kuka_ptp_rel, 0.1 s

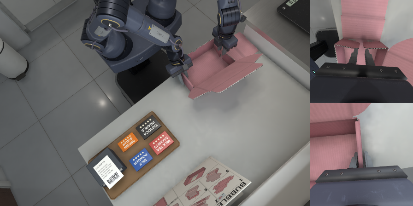R joints -36 48 1 116 -75 34 -72, 418 3 24, 38 -5 -92, -10 -99 1, 18. L joints 11 28 17 108 -37 52 -68, 438 215 85, 1 0 -100, 99 -11 1, 22. Torso joints 478. Base. Camera 821 -305 1051, -37 12 -92, 61 78 -14

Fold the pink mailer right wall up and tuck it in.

R: PTP_REL {A1 0.06, A2 -0.10, A3 0.09, A4 -0.03, A5 0.16, A6 0.09, A7 -0.21}
R: GRIP(0.0)
L: PTP_REL {A1 -0.43, A2 -0.41, A3 -0.24, A4 -1.13, A5 0.93, A6 1.53, A7 1.61}
L: GRIP(0.0)
